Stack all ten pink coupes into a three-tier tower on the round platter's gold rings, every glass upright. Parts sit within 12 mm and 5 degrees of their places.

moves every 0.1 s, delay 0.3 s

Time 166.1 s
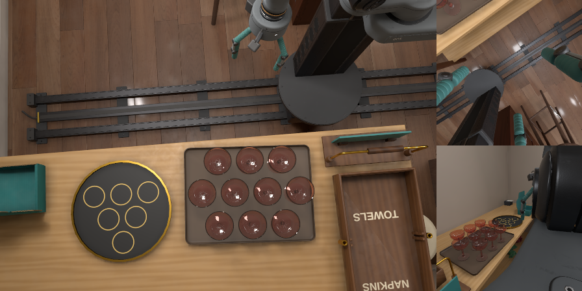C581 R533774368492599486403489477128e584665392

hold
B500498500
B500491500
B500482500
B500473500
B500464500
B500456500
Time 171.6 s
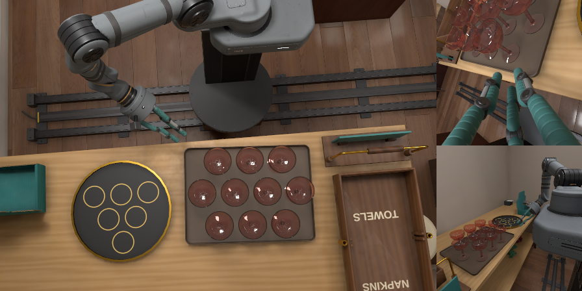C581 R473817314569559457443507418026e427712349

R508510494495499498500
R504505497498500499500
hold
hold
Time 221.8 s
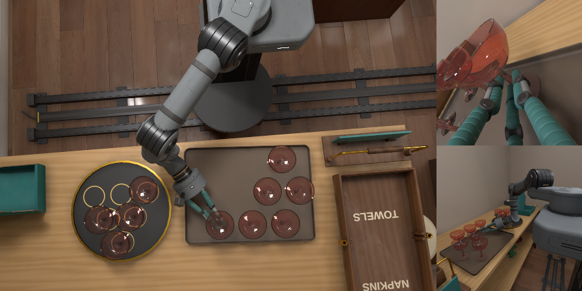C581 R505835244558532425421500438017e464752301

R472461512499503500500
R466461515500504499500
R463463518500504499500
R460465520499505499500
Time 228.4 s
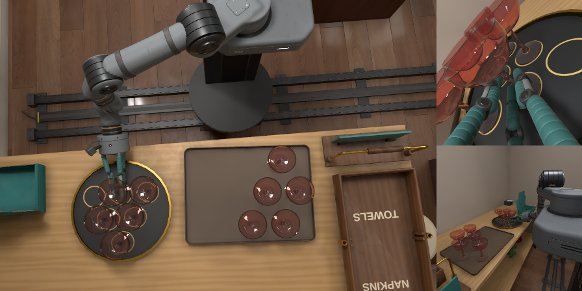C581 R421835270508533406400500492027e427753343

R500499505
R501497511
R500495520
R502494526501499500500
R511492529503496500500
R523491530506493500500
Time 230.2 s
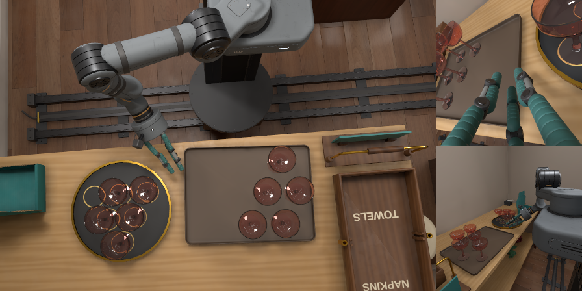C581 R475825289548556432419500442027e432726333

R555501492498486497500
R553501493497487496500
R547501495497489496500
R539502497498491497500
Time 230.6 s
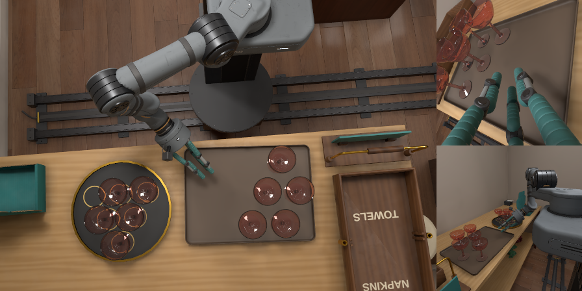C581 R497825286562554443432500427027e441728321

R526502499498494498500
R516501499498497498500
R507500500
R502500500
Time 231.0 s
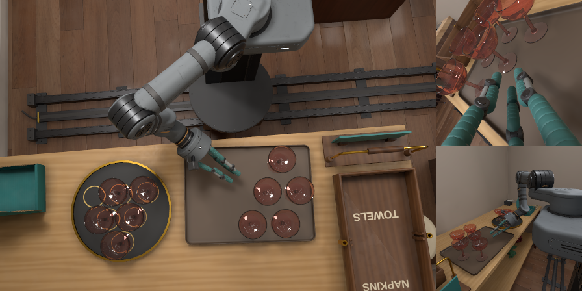C581 R519826283574548453447500415027e454734307

hold
hold
R503502498500499498500
R507505496498499496500
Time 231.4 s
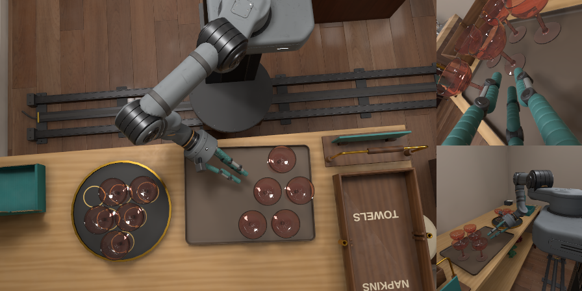C581 R521826283575547454448500415027e455735306

R515509491497500494500
R522513487496500493500
R529514484496500493500
R532514482497500495500
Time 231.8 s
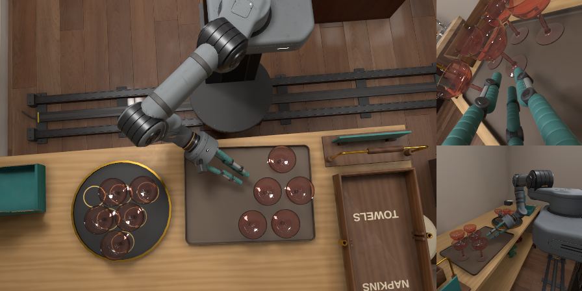C581 R524828282578543454449500414027e456737305

R528511484498500497500
R522507487
R515504491
R511502493
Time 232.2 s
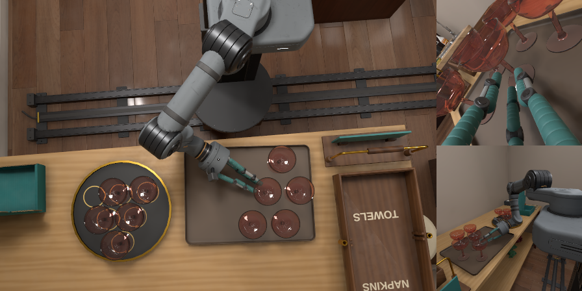C581 R537834274582533452450501414027e470752298

R507502495
R505501497
hold
hold
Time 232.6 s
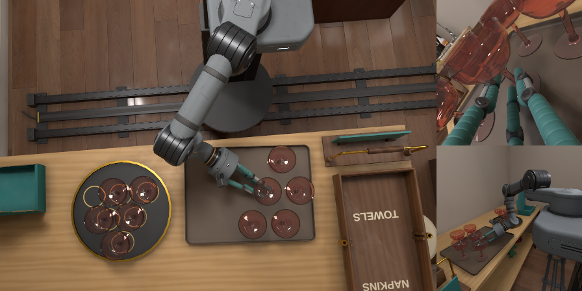C581 R542835270581533452449500414027e476754295

R500500500
R500500500500500500473
hold
hold
hold
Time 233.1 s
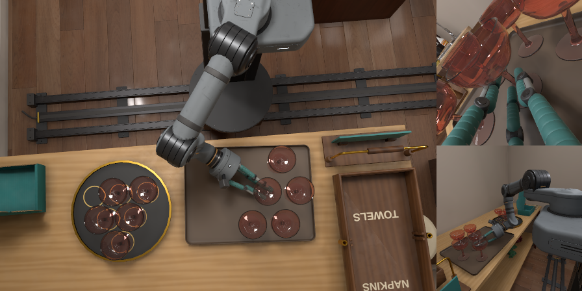C581 R543835270581533452449500414027e477754294

hold
hold
hold
hold
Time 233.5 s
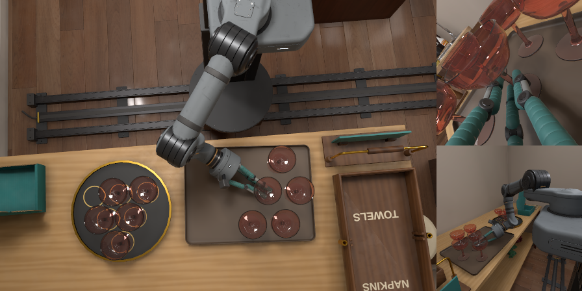C581 R543835270581533452449500414018e477754294

hold
hold
hold
hold
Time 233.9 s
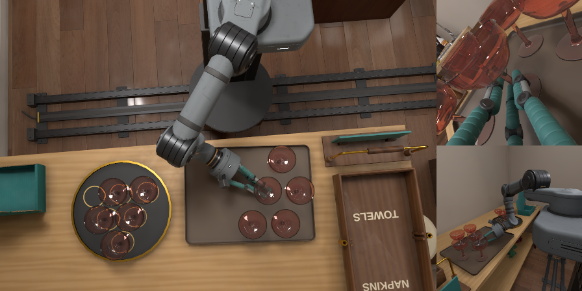C581 R543835270581533452449500414017e477754294

R499495500
R497489501
R492481503499501500500
R485474505
R476468506500503499500
R469465508500505499500
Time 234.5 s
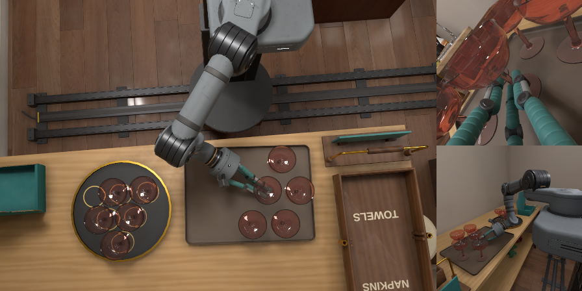C581 R542832270581533452449500414017e476751294

R461466508499506499500
R457469509499507499500e460472525
R453472509500508499500
R451475509500509499500
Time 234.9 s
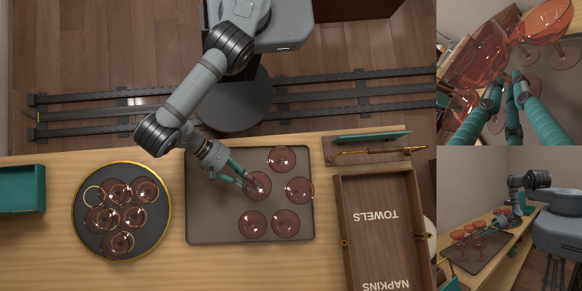C581 R529817274577533446442500418017e461736301

R450478508499510499500
R450480508499511500500
R448482508500511500500
R447483508500511500500
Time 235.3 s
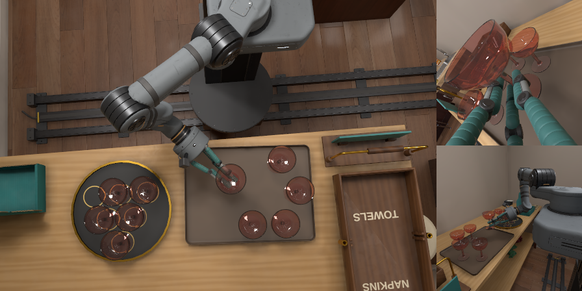C581 R511807278570533437433500426017e449727312

R447485507499511500500
R447486506499511499500
R446487506500511499500
R445488507500512500500
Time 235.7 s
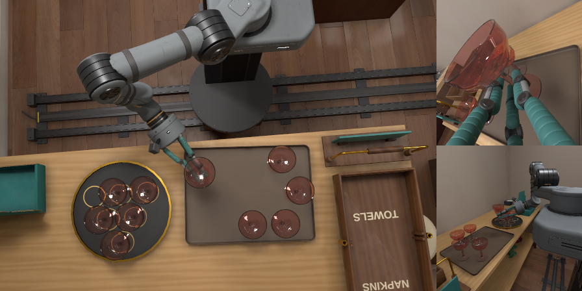C581 R488799281559533426422500438017e436718329

R445490506500513500500
R445491506499513500500
R445492505499513500500
R444494504500513501500
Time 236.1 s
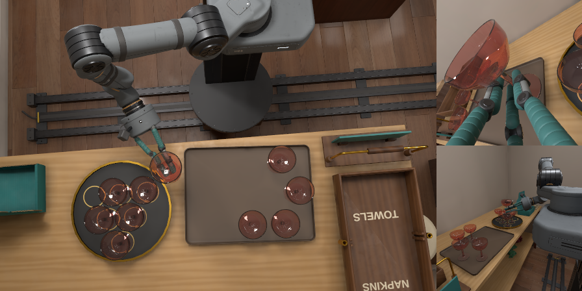C581 R461793285543533416411500454017e429710346

R444496503500513500500
R444498502500514500500
R444501501500515500500
R444505500500515501500
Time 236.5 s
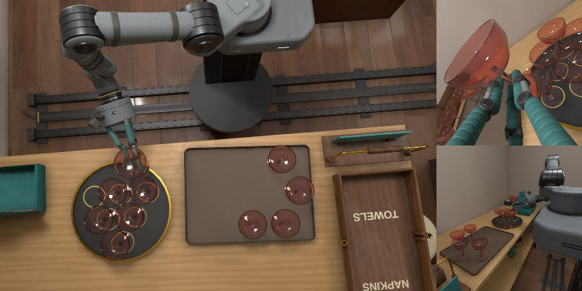C581 R440791287529532410405500469017e427709353

R445510498500515501500
R447514495500515500500
R452521491500515500500
R458527487500514501500
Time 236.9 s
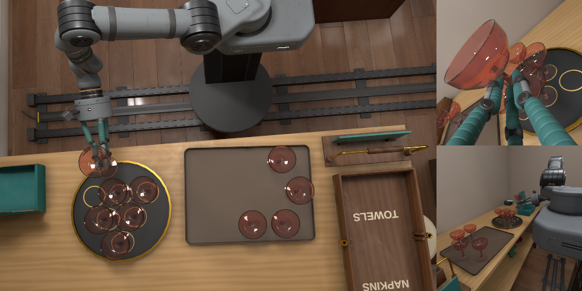C581 R413793287507532406400500492017e423713359

R469534483501512501500
R478539480501511501500
R489543478501509501500
R499544477501506500500e506540479
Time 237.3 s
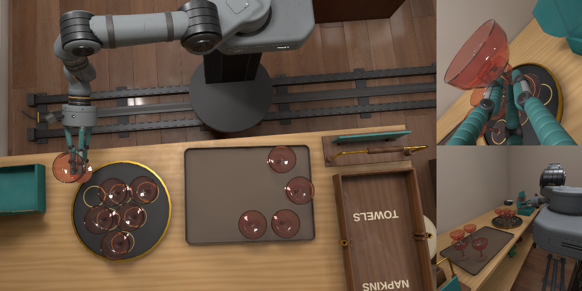C581 R395804283490532406401500511017e422725355

R505539479501504500500e506534480
R507531484
R507521490501502501500
R507513493
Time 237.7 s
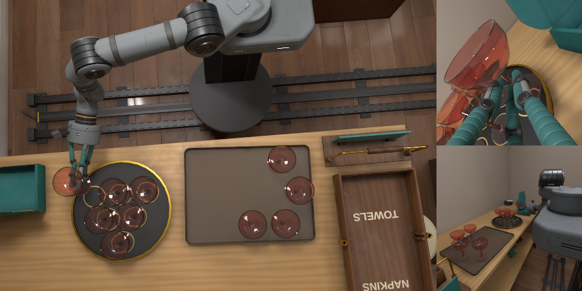C581 R392822273481532407402500520017e423742347

R504507497
R501502499
hold
hold
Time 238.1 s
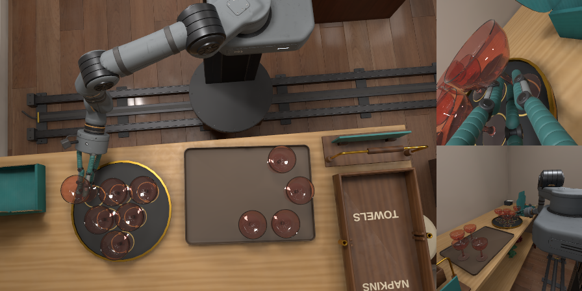C581 R394829270479532408402499522017e426748343

hold
R502501499
R503502498
R503503497
R502504497499500499500
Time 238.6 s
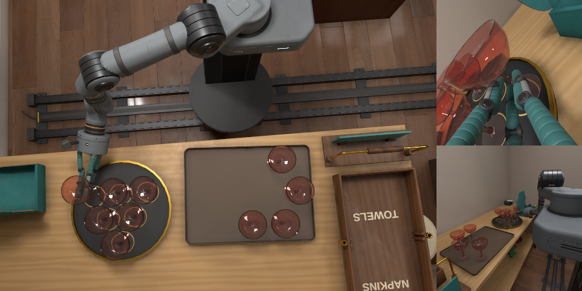C581 R394829270479533408402499522017e426748343

R502503498
R502503499500500500500
R503503498
R503504497
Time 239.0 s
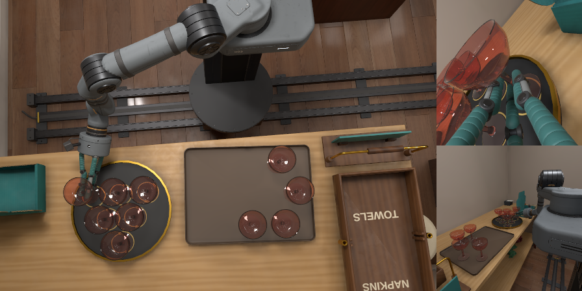C581 R395830269480532407402500522017e427750342

R503504497
R502503498
R502503499
R502504499
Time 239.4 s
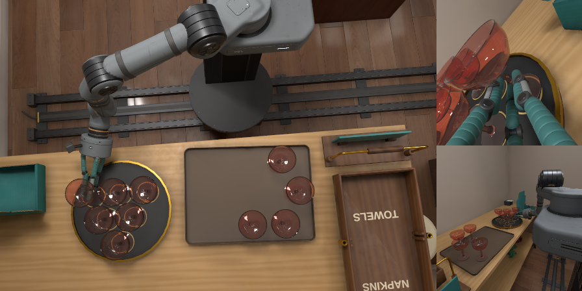C581 R396832268480532408402500522017e427751341

R502503498
R501503499
R501502500
R500502500
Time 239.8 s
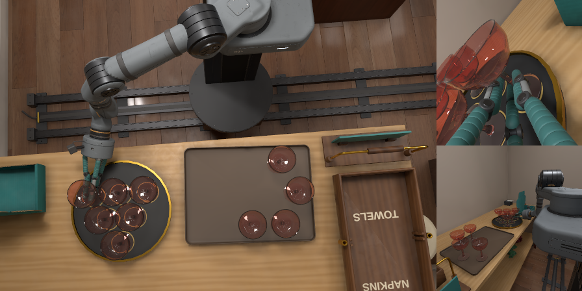C581 R397834267480532408402500522017e428753341

hold
R500501500
R500502501
hold
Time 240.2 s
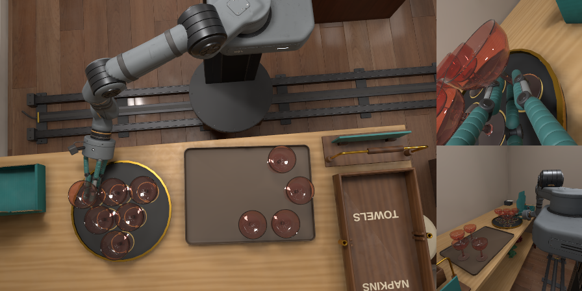C581 R397835267480532408402500522017e428754340

R500500500
hold
hold
hold
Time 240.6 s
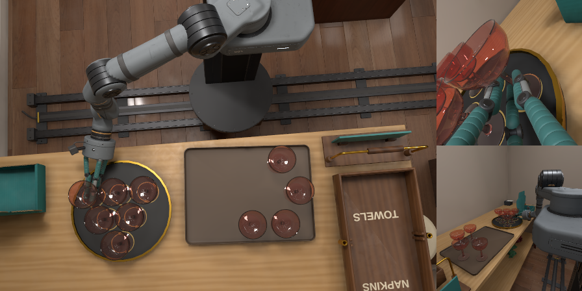C581 R397835267480532408402500522017e429755340

hold
hold
R500500500500500500510
hold
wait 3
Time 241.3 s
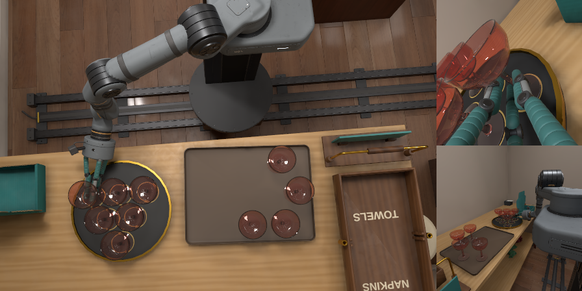C581 R397835267480533408402500522022e428755340

hold
R502499505
R504497511
R505495519500499500500
R507494526501499500500
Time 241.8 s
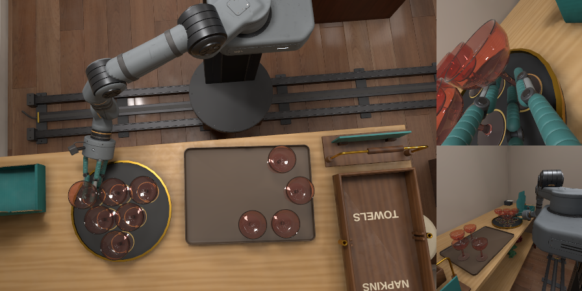C581 R398835267480532408402500522027e429755340

R515492532504497499500
R525491535507493499500
R536491533509489499500
R544492528510486498500
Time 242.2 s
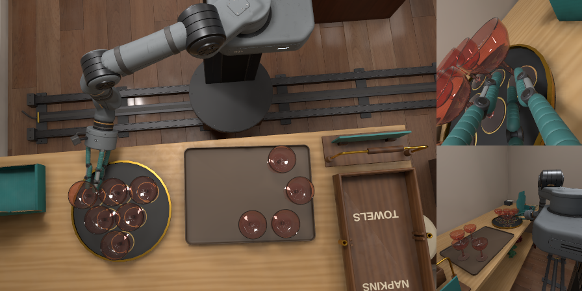C581 R402832278481535408402500520027e424748347

R549494522509483499500
R552495517507481500500
R553496514505481500500
R554496512505481500500
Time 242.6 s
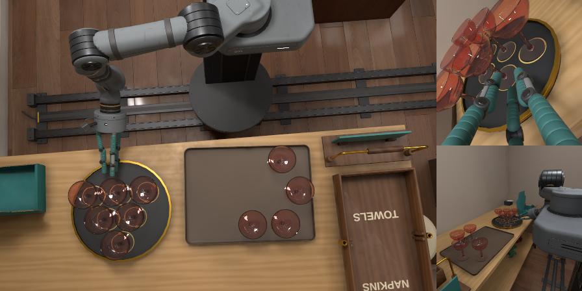C581 R417829289495546412400500505027e422737353

R554497509504481500500
R554498508503480500500
R555498507502480500500
R555498507501481500500
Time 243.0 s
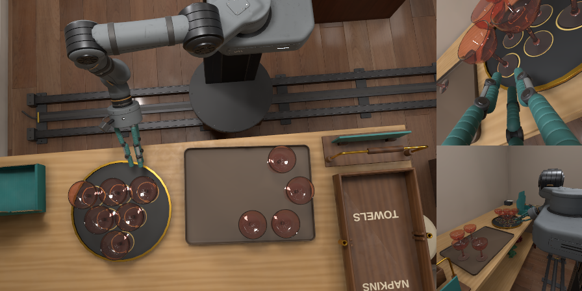C581 R442827295521554418403500476027e422728354

R556498506500481500500
R556498506500481500500
R556499506500481500500
R555499506500481499500
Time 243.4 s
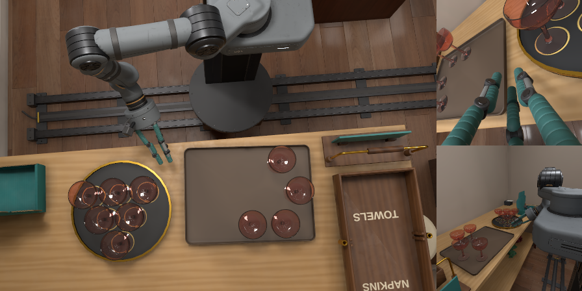C581 R463826298539555427412500453027e424727350

R555499506500482498500e513507468
R555500506499483498500e514508465
R555500506498483498500
R554501506498483498500
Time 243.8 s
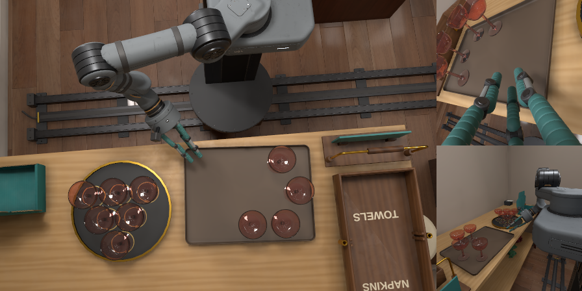C581 R490825300560555442430500428027e430728336

R554501506499484497500
R552501506499485497500
R545501505498487497500
R536501505498490497500
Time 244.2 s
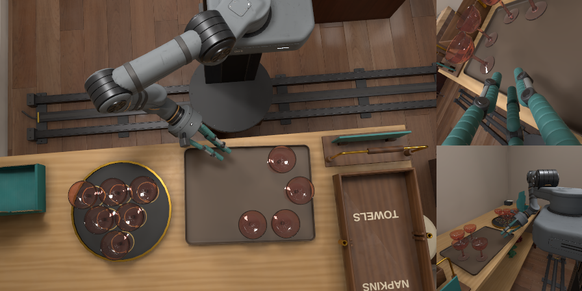C581 R511825302573552456448500415027e437732325

R525501504499494497500
R515500503500496498500
R507500501
hold
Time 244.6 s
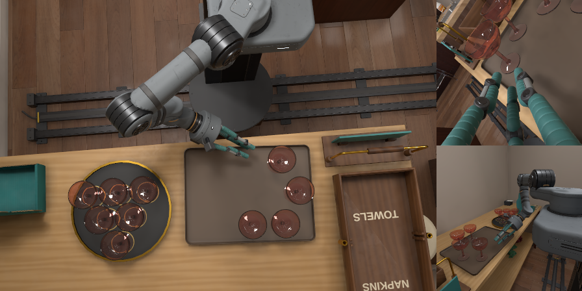C581 R530826304582547469464500407027e450738310

hold
hold
R503502499499500498500
R508505497499500496500
R516510494498500494500
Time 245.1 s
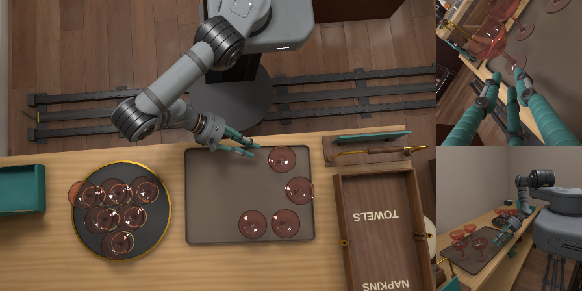C581 R532826305583547470466501406027e452739308

R524513491497500493500
R531514489497500493500
R533513488497501494500
R529511489498501497500
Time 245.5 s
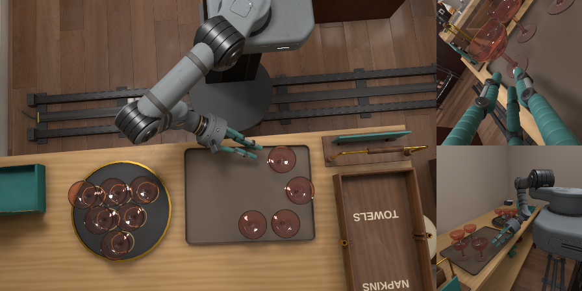C581 R537829303586540469466501406027e456748306

R523507491
R517504494
R512503496
R507502497
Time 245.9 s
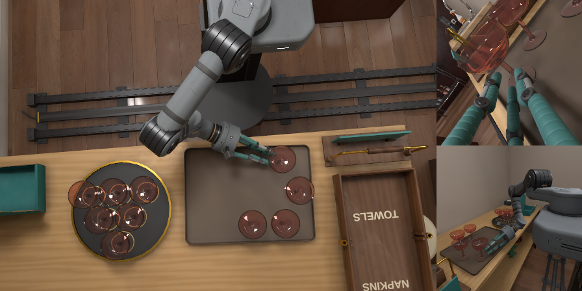C581 R549834298589533468466500406027e467757301

R505501498
hold
R501500499
hold
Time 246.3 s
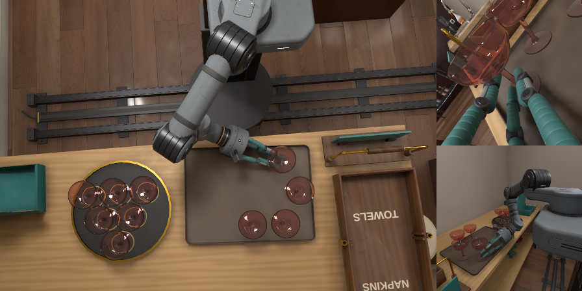C581 R554835296589533468466500406027e474758297

R500500500500500499473
hold
R500500500500500500500
hold
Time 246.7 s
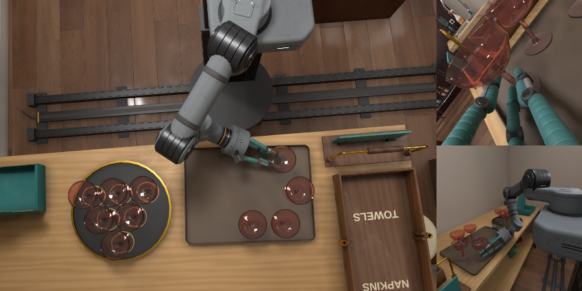C581 R555835296589532468466500406025e475759297

hold
hold
hold
hold
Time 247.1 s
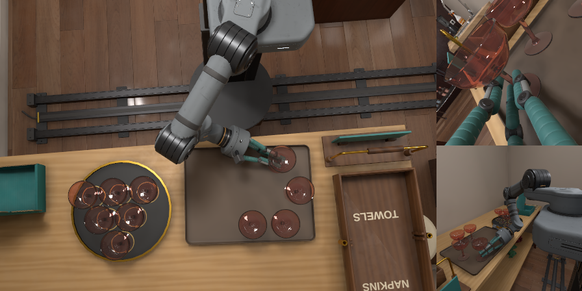C581 R555835296589532468466500406017e475759297

hold
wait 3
R499495501
R497489501
R492480500500501500500
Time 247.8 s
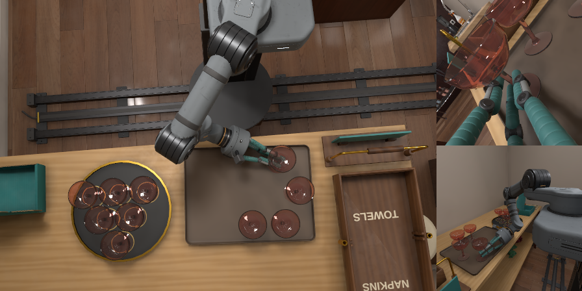C581 R555835296589532468466500406017e475759297

R485473498500503500500
R474470493500506499500
R464469489499508499500
R456472486499510499500
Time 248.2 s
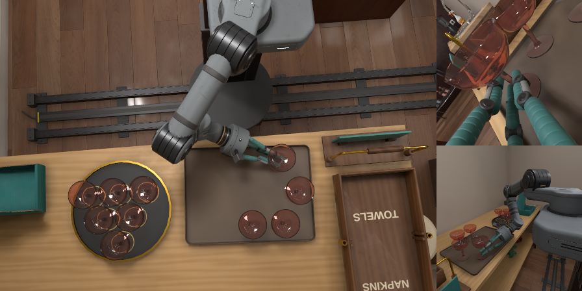C581 R553829296588533467465500407017e470751297

R452476484500512499500
R451479483500513499500
R450481482499513499500
R449483482499513499500
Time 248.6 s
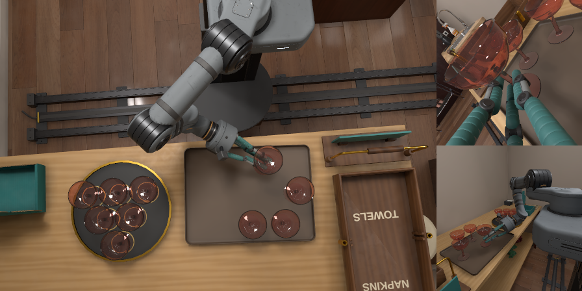C581 R536817291583533455452500412017e455738306

R448485482500513500500
R449486482500513500500
R449486481499513500500
R448487480499513500500
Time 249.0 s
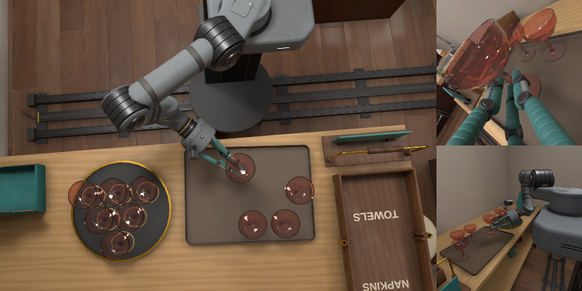C581 R517810284574533441438500422017e446730315

R447488480499514500500
R448488481500514500500
R448489481500514500500
R447489479499514500500
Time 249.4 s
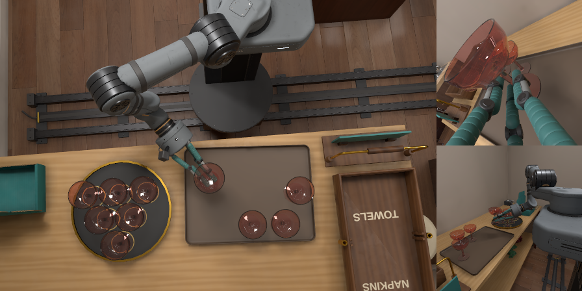C581 R492803275560533427423500437017e439720325

R447490479499514500500
R447491479500514500500
R448493479500513500500
R448494478500513500500
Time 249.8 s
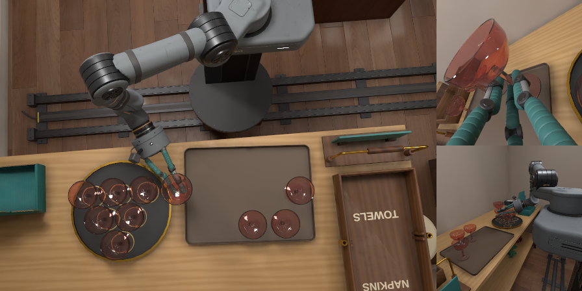C581 R472799268546533417413500451017e438716329

R448495478499514501500
R449498477500514501500
R453501478500513500500
R461504479500511500500
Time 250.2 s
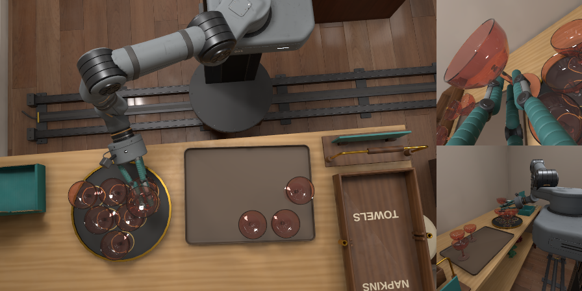C581 R446796258527533409404501471017e437714330

R470507482500509501500
R482508486500506501500
R492508492
R498505496
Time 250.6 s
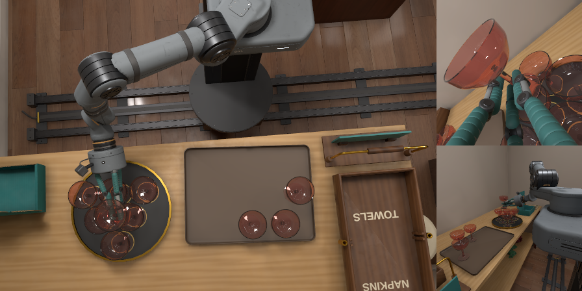C581 R428796250513532406401501486017e437717329

hold
hold
hold
R500500500
